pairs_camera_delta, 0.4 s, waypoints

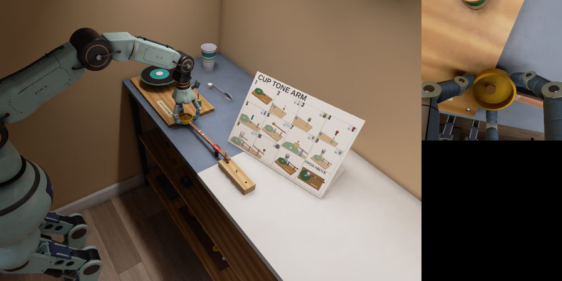R -109 -100 1358, 0 77 64, 41 58 -71, 56, tips 0 -34 146, 33 19 146, -32 18 146. Base. Camera 1716, 3 -73 -69

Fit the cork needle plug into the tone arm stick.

position x=+0 y=-6 z=-5 rotation rx=+0.1 ry=+0.6 rz=+0.1 grip=-15 thumb thumb_x=+0 thumb_y=+22 thumb_z=-9 index index_x=-30 index_y=-18 index_z=-14 middle middle_x=+30 middle_y=-18 middle_z=-14 | base forward=+0 left=+0 turn_left=+0.0
